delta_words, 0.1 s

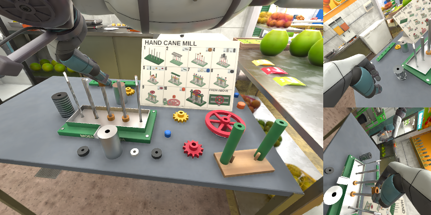R -167 165 363, 36 82 45, -79 1 61, 9, tips 22 38 153, 24 79 155, 9 56 78. L -534 182 467, -1 100 0, -38 0 -92, 12, tips 21 -41 153, 30 -74 154, 6 -74 154. Base. Head 7 36. Camera 396, 0 59 81, 100 0 0

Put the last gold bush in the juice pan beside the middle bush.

R left 53 up 3 away 9 ccw 8 tipleft 1 close 9t502512497i502488497m500500500 L right 0 tipaway 0 open 1t500500500i500499500m500500500 B500500500 E501500
